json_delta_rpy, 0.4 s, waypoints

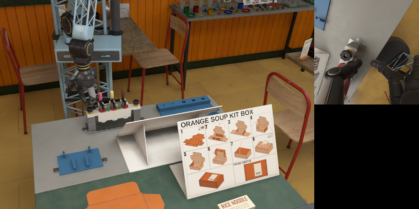R 475 66 924, 0 1 -100, -78 -62 -1, 23, tips 0 -24 176, 30 125 157, 0 22 178, -30 123 158. Base. Camera 1815 248 1786, -83 10 -55, 9 99 3

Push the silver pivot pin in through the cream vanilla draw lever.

{"arm": {"position": {"x": 28.1, "y": -38.0, "z": 54.4}, "grip": 0.20, "thumb": {"thumb_x": 0.0, "thumb_y": -4.9, "thumb_z": -0.1}, "index": {"index_x": 0.0, "index_y": 0.8, "index_z": 0.1}, "middle": {"middle_x": 0.0, "middle_y": 5.0, "middle_z": 1.0}, "ring": {"ring_x": 0.0, "ring_y": 1.5, "ring_z": -1.0}}, "base": {"forward": 0.1, "left": 0.1, "turn_left": 0.0}}
